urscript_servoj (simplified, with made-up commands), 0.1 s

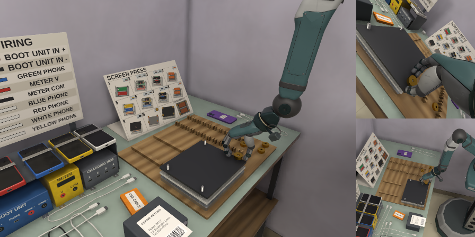R joints -20 43 134 -34 -3, 457 161 87, 1 -3 -100, 93 38 0, 40, tips 15 19 124, 24 75 125, 7 74 125. Torso joints 742. Base. Camera 82 735 563, 68 -57 -46, -63 -77 1
servoj([-0.3528, 0.7540, 2.3360, -0.5937, -0.0450])
rq_move(148)
set_thumb([0.015, 0.019, 0.124])
set_index([0.024, 0.075, 0.125])
set_middle([0.007, 0.074, 0.125])
set_torso([0.742])
set_base([0.000, 0.000, 0.0000])

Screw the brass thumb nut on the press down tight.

servoj([-0.3793, 0.7637, 2.2965, -0.5678, -0.0404])
rq_move(147)
set_middle([0.007, 0.075, 0.125])
set_base([0.000, 0.000, 0.0001])
